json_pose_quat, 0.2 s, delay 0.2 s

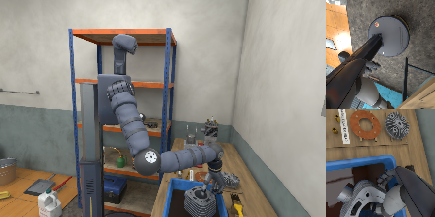R 470 -368 82, -44 -19 -88, 81 35 -48, 52, tips 15 13 125, 24 80 126, 6 80 125, -10 41 66, -21 40 58. L 199 149 119, 26 -88 -40, 57 -20 80, 96, tips 15 12 123, 21 -106 124, 4 -106 125, -13 -107 122, -28 -104 102. Base. Camera 116 -969 602, 20 96 -18, 98 -19 5
{"right": {"position": [0.470, -0.368, 0.082], "rotation": [0.135, -0.532, -0.810, 0.205], "gripper": 0.052, "thumb": [0.015, 0.013, 0.125], "index": [0.024, 0.080, 0.126], "middle": [0.006, 0.080, 0.125], "ring": [-0.010, 0.041, 0.066], "little": [-0.021, 0.040, 0.058]}, "left": {"position": [0.199, 0.149, 0.119], "rotation": [0.542, 0.772, 0.326, -0.061], "gripper": 0.096, "thumb": [0.015, 0.012, 0.123], "index": [0.021, -0.106, 0.124], "middle": [0.004, -0.106, 0.125], "ring": [-0.013, -0.107, 0.122], "little": [-0.028, -0.104, 0.102]}, "base": [0.000, 0.000, 0.000]}

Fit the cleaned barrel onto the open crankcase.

{"right": {"position": [0.466, -0.370, 0.114], "rotation": [0.107, -0.539, -0.819, 0.165], "gripper": 0.078, "thumb": [0.015, -0.003, 0.125], "index": [0.024, 0.096, 0.126], "middle": [0.006, 0.096, 0.125], "ring": [-0.010, 0.040, 0.066], "little": [-0.021, 0.039, 0.059]}, "left": {"position": [0.199, 0.150, 0.119]}}
